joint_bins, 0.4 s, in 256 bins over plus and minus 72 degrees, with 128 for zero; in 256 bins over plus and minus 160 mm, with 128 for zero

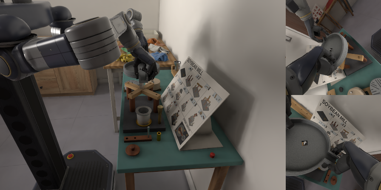R joints 25 105 -86 103 77 -84 80, 463 -37 989, -13 0 -99, 99 0 -13, 34, tips 14 22 124, 23 72 125, 6 72 126, -11 43 56, -22 42 51. L joints 52 73 -59 98 97 -90 -49, 461 161 995, 19 0 -98, -1 100 0, 2, tips 14 -38 123, 22 -55 125, 5 -55 125, -10 -43 56, -22 -42 51. Torso joints 517. Base. Camera 414 -720 1301, 6 86 -51, 100 -7 -1

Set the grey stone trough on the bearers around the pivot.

127 121 119 130 119 133 133 52 128 128 128 128 128 128 128 128 128 128 128 128 128 128 128 131 119 121 130 121 132 123 0 127 129 129 128 128 128 128 129 127 128 128 128 128 128 128 128 128 128 128
